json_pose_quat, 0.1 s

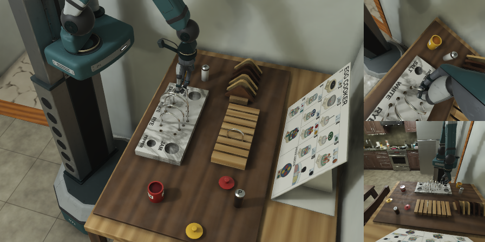R 418 103 103, 11 -59 -80, -16 78 -60, 0, tips 15 40 124, 21 53 125, 4 52 125. Base. Camera 1046 -739 1066, -40 55 -73, 81 59 0
{"arm": {"position": [0.418, 0.103, 0.103], "rotation": [0.028, -0.094, 0.943, -0.317], "gripper": 0.000, "thumb": [0.015, 0.040, 0.124], "index": [0.021, 0.053, 0.125], "middle": [0.004, 0.052, 0.125]}, "base": [0.000, 0.000, 0.000]}

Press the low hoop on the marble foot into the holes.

{"arm": {"position": [0.418, 0.102, 0.110], "thumb": [0.016, 0.041, 0.123]}}
